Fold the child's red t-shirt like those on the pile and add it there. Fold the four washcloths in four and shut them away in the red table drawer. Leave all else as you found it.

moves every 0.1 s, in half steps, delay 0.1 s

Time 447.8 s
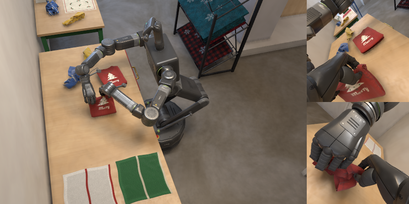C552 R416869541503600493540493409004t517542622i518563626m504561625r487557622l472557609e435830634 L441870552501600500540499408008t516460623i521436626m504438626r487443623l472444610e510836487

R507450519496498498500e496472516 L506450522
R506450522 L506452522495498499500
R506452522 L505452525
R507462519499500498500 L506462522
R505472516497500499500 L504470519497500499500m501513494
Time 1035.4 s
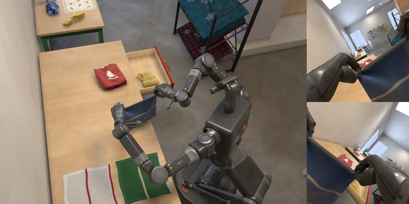C552 R521832527463585538441447561000t516544622i522556625m504553624r487551622l473553610e594793561 L469836497502577564524562425000t515454621i520441625m504443624r488446622l472445609e522840395

hold
hold
hold
hold
hold
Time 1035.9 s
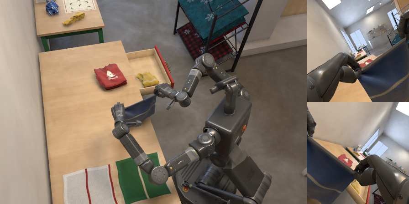C552 R521832527463585538441447561000t516544622i522556625m504553624r487551622l473553610e594793561 L469836497502577564524562425000t515454621i520441625m504443624r488446622l472445609e522840395

R504500502 L501498502
R499510510 L496510509
R493522520 L492522518498500501500
R489530525497500499500 L490530527497500499500
R488530528 L488528528495500499500
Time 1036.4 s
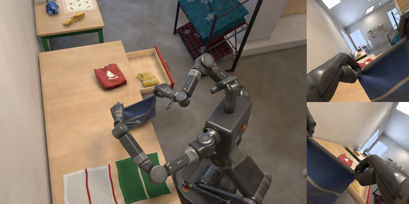C552 R520836530464585538441448561000t516544622i522556625m504553624r487551622l473553610e593796564 L467840500502577563524561425000t515454621i520441625m504443624r488446622l472445609e521842398

R489528525 L489526525495500499500
R489528525499500498500 L489526525495500499500
R489526525e491536519 L489526525496498500500e487500521
R488528528496500498500e490540522 L487526526496498500500e486502524
R488528528e493540523 L487526526496500500500
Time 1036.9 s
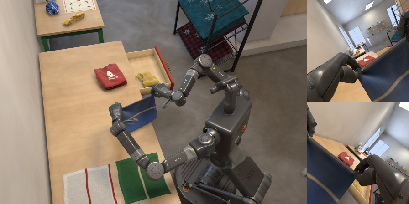C552 R516843535465586537440449562000t516544622i522556625m504553624r487551622l473553610e592800567 L464847505502580560525558422000t515454621i520441625m504443624r488446622l472445609e518843403

R488526528e494534517 L488526528495500499500
R489526525499500498500 L487526526495500499500
R487528526 L487526526495500499500
R487524526499500498500 L487526526495500499500
R488526528497500499500 L490526527
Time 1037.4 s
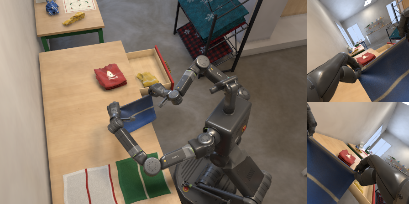C552 R513850542466587535439451562000t516544622i522556625m504553624r487551622l473553610e592808572 L460854512504582557526554420000t515454621i520441625m504443624r488446622l472445609e515845409

R490526527497500499500 L488526528495500499500
R487528526497500499500 L488526528495500499500
R487528526498500497500 L487524526495500499500
R488526528 L487526526495498499500
R490526527496500498500 L487526526493500500500
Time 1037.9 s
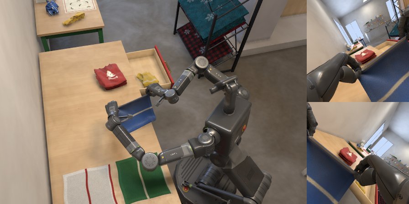C552 R509858548468589534438454563000t516544622i522556625m504553624r487551622l473553610e592813575 L457861518505585553527550418000t515454622i520441625m504443624r488446622l472445609e512847417

R487526526 L487526526493500500500
R487526526497500499500 L487524526495500499500
R487526526499500498500 L488526528495498499500
R488526528498500497500 L488524528495500499500e492498542
R488526528 L487524526495500499500
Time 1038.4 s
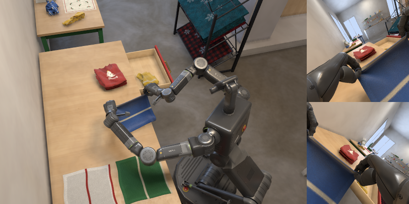C552 R505866555470590532437456564000t516544622i522556625m504553624r487551622l473553610e592819578 L453869525507587548528545415000t515454622i520441625m504443624r488446622l472445609e510848428

R491520524497500499500 L490518522496500500500
R493514516 L496514516
R498506508 L498506508498500501500
hold
R504496500500500500500
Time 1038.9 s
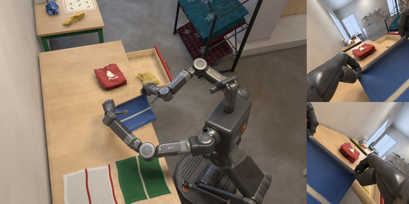C552 R503869559470591530437458565000t516544622i522556625m504553624r487551622l473553610e592821579 L451873529507588546528543414000t515454622i520441625m504443624r488446622l472445609e509848433

L504496500
hold
hold
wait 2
R499496505 L499496505501498502500
R495496512 L495494512501496502500
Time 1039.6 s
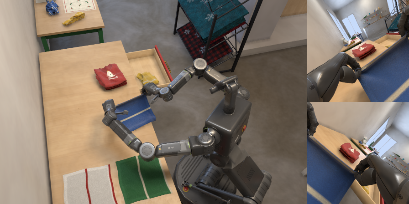C552 R503869559471591530437458565000t516544622i522556625m504553624r487551622l473553610e592821580 L451873529507588546528543414000t515454622i520441625m504443624r488446622l472445609e509848434

R490496522 L493494523502494503500
R488496530 L489494529505492504500
R484494532 L488494530506492506500
R486494531501500502500 L485494530506492506500
R486492531 L488494530506492506500
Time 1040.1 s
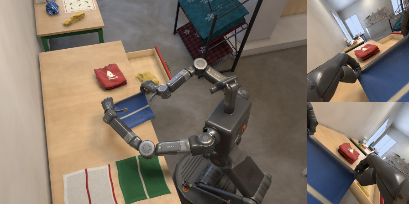C552 R499869565471591530437458565000t516544622i522556625m504553624r487551622l473553610e593822581 L447872535502587549531546417000t515454622i520441625m504442624r488446622l472445609e509849439

R486494531 L485494530506490506500
R486494531 L488494530504490507500
R486494531501500502500 L485494530504490507500
R486494531e499500498 L488492530506492506500
R486494531 L487492529506492506500
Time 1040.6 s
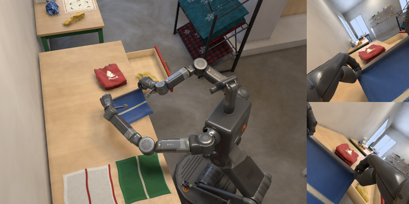C552 R496868572470590531437457565000t516544622i522556625m504553624r487551622l473553610e594823582 L443872542494585552535551421000t515454622i520441625m504442624r488446622l472445609e509849444

R489494525 L491494524505494504500
R494496517 L494496517503494505500
R497496511 L499496510
hold
hold
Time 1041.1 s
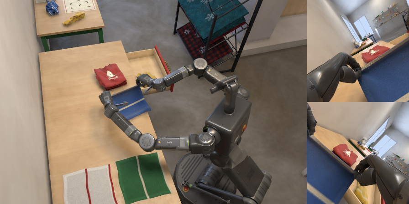C552 R492867577470590531437457565000t516544622i522556625m504553624r487551622l473553610e594823582 L440871547489583555537555425000t515454621i520441625m504442624r488446622l472445609e509850449

hold
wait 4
R506486494 L508484493499502498500
R510474489 L511472487499504498500
R514456480 L513456479499506498500
R520448475 L517448474500508496500
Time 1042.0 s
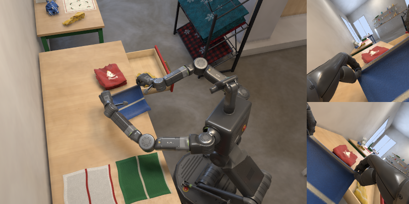C552 R493864576470590531437457565000t516544622i522556625m504553624r487551622l473553610e594822582 L441868545490583554536554424000t515454621i520441625m504442624r488446622l472445609e509849447

R520442470e502466492 L520442470500508496500e493472476
R521446469499500498500e502464492 L521442469499508494500e495468475
R522446466 L520446467497510495500
R524450465 L522448466497510495500
R524454465 L523452464498510497500
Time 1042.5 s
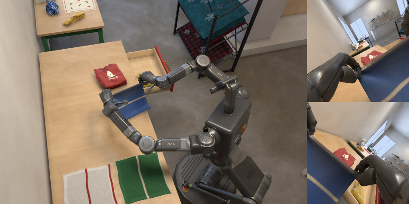C552 R498851567470590531437457565000t516544622i522556625m504553624r487551622l473553610e595813580 L446854537499584554532551420000t515454622i520441625m504442624r488446622l472445609e508841439

R525456464499500498500 L524454463498508497500
R526456462 L525456460498506497500
R527454459 L528456461
R527456459497500499500 L527454459
R529456455 L528456456497500499500
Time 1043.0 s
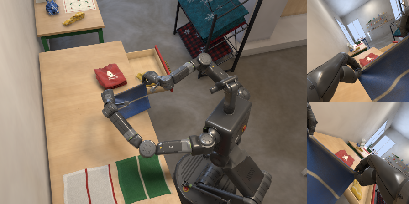C552 R503841559471591530437458565000t516544622i522556625m504553624r487551622l473553610e596808578 L451845528503585553530550419000t515454622i520441625m504442624r488446622l472445609e508838432

R531460454e498468476 L528460453
R530464452 L530462452497500499500
R532470451 L532470451497500499500e511486452
R532478451499500498500 L532476451497500499500e512488453
R532486451 L534486450e515492450
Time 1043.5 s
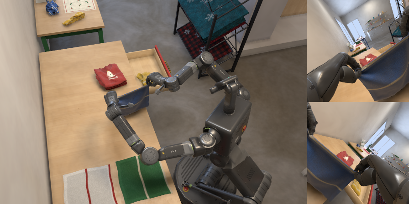C552 R511833545471591529436459565000t516544622i522556625m504553624r487551622l473553610e596801573 L458836515503586551530548417000t515454622i520441625m504442624r488446622l472445609e511834418

R532492451 L533492449497500499500
R533498449499500498500 L533498449
R533498449e496476470 L534496450
R534498448496500498500e500466465 L533496449499502498500
R534496448e499468463 L534496448496502498500
